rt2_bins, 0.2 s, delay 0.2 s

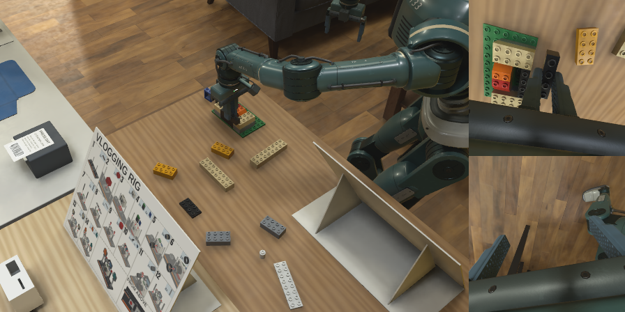R 308 -357 83, 0 -1 -100, -99 16 0, 110. L 561 183 97, -1 1 -100, 52 85 0, 14. Base. Camera 204 1268 1144, 21 -65 -73, -95 -30 0

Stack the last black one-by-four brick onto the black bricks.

0 128 128 128 128 128 128 0 131 121 124 127 128 128 238 128 128 128
